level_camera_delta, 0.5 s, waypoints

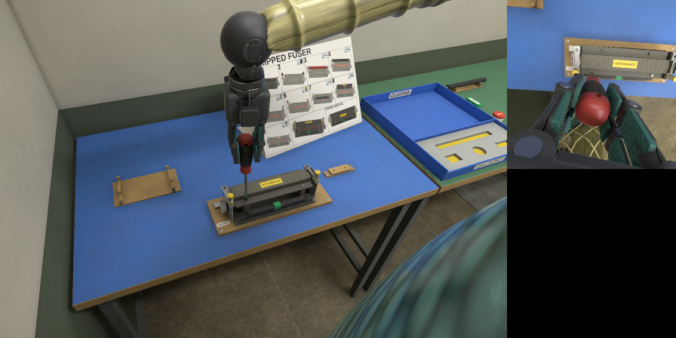R -4 434 512, 0 100 0, 99 0 14, 31. Base. Camera 671, 2 69 72, 100 -3 0

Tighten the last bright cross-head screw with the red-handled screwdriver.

R503503503499620500491 B500500500
